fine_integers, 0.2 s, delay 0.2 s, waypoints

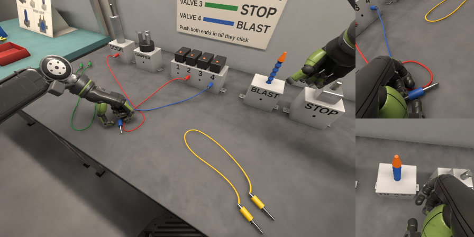R 431 -299 152, 5 47 -88, 59 -73 -35, 13, tips 17 27 106, 17 67 108, 6 43 74, -10 40 66, -21 39 59. L 411 195 1, -33 -11 -94, -33 94 0, 12, tips 17 -28 106, 17 -66 108, 6 -43 74, -10 -40 66, -21 -39 60. Base. Head 0 49. Camera 99 0 391, 65 0 -76, 0 -100 0
43070,-29931,15240,-25525,-8190,-2766,1289,1676,2710,10640,1737,6692,10753,636,4305,7405,-1011,4002,6571,-2127,3938,5931,41087,19450,140,4745,-27517,826,1229,1699,-2762,10636,1740,-6634,10810,636,-4348,7385,-973,-4021,6577,-2147,-3920,5963,0,0,0,-3,8559

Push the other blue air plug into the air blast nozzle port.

43099,-29987,15277,-25514,-8243,-2766,1245,1674,2704,10641,1731,6761,10776,636,4311,7420,-1019,4088,6571,-2093,3943,5936,40887,19450,-660,4665,-27584,807,4,1843,-3815,10292,1930,-5601,10389,637,-4345,7159,-972,-4020,6356,-2145,-3922,5732,20,-11,-5,-17,8544
